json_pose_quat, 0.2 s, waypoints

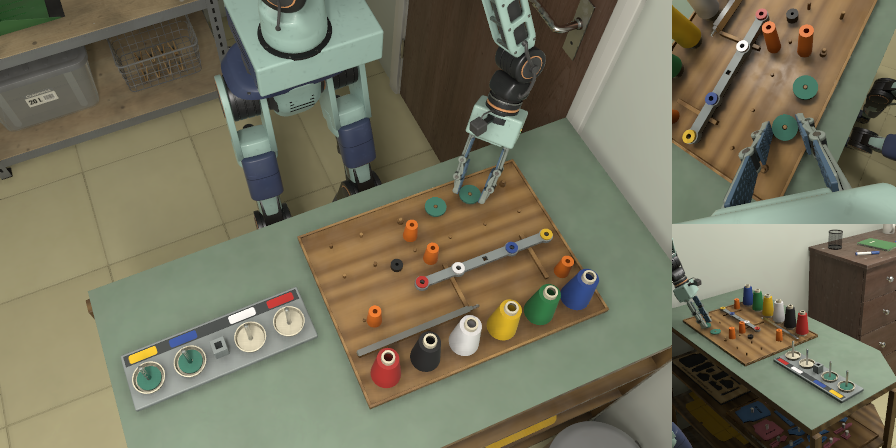R 407 231 40, 30 -34 -89, -76 -65 0, 43. Base. Camera 993 -283 1221, -45 17 -87, 38 93 -2
{"arm": {"position": [0.407, 0.231, 0.040], "rotation": [0.096, 0.884, -0.405, 0.212], "gripper": 0.043}, "base": [0.000, 0.000, 0.000]}

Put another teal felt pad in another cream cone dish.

{"arm": {"position": [0.411, 0.212, 0.072], "gripper": 0.039}, "base": [0.001, 0.000, 0.001]}
